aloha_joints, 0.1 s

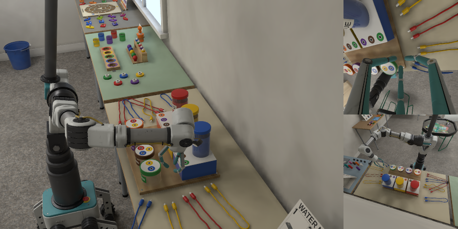R joints -4 108 6 78 -55 92 -56, 479 -515 171, -8 30 -95, -71 -69 -16, 28, tips 0 -20 200, 18 10 200, -17 10 200. Torso joints 202. Base. Camera 163 -1726 1224, 22 81 -54, 96 -28 -3
[-0.067, 1.879, 0.113, 1.356, -0.961, 1.609, -0.971, 0.16, 0.000, -0.020, 0.200, 0.018, 0.010, 0.200, -0.017, 0.010, 0.200, 0.202, 0.000, 0.000, 0.000]

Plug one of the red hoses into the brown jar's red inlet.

[-0.138, 1.872, 0.140, 1.315, -0.955, 1.589, -1.132, 0.16, 0.000, -0.020, 0.199, 0.018, 0.010, 0.200, -0.018, 0.010, 0.200, 0.202, 0.000, 0.000, 0.000]
